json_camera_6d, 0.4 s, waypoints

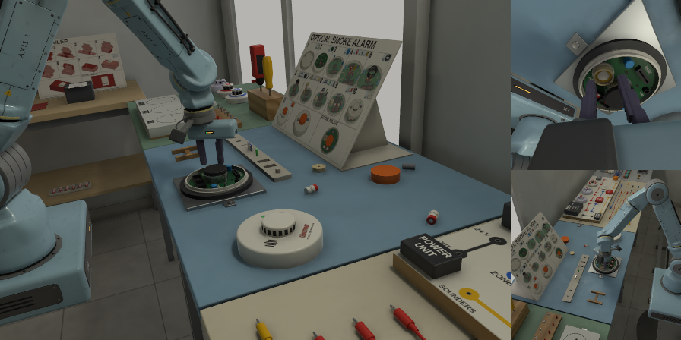R -112 -24 959, 9 92 38, 98 -1 -21, 29. Base. Camera 384, -9 -92 -38
{"arm": {"position": [-0.112, -0.024, 0.959], "rotation": [0.188, -0.395, 0.899, 0.978, -0.011, -0.210], "gripper": 0.029}, "base": [0.000, 0.000, 0.000]}

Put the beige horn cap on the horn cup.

{"arm": {"position": [-0.048, -0.057, 0.948], "rotation": [0.331, -0.429, 0.840, 0.937, 0.046, -0.346], "gripper": 0.037}, "base": [0.000, 0.000, 0.000]}
